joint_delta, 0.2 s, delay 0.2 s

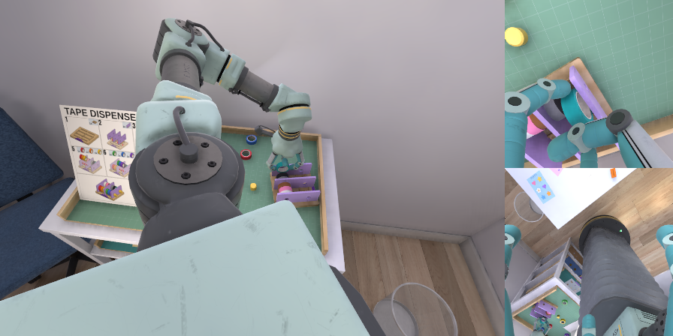R joints 160 56 -124 108 -98 134 2, 333 -332 543, 0 0 -100, -99 11 0, 142, tips 0 -82 147, 71 41 147, -71 41 147. L joints 81 85 -111 114 -133 76 87, 329 501 90, 4 12 -99, 29 95 13, 44, tips 0 -28 103, 28 -14 147, -27 -15 147. Torso joints 456. Base. Head 68 51. Camera 52 71 686, 23 58 -78, 93 -37 0

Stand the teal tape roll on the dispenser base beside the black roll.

R500501500502500499501500i500500500m500500500 L511474432437581402491497t500500500i497501500m502501499 B500500500
